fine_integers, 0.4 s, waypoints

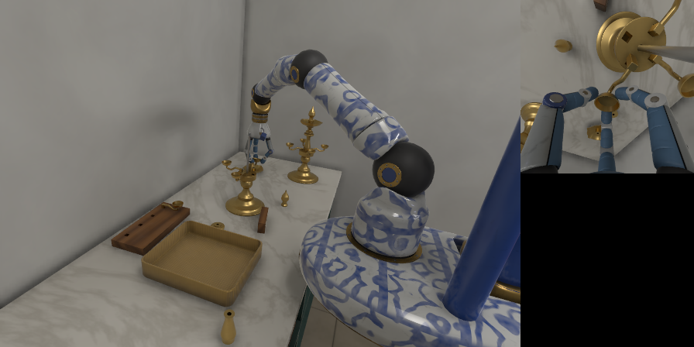R 514 -384 168, -1 2 -100, 100 2 -1, 32, tips 0 -24 145, 19 11 145, -23 12 147. Base. Camera 150 614 555, 30 -87 -39, -93 -36 7
51420,-38426,16755,-21884,-22287,-136,3159,0,-2350,14543,1902,1096,14500,-2295,1205,14691,0,0,0

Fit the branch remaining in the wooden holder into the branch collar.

51419,-38441,16793,-21892,-22294,-123,4678,0,-3108,14650,2647,1522,14602,-2828,1630,14696,75,43,-5
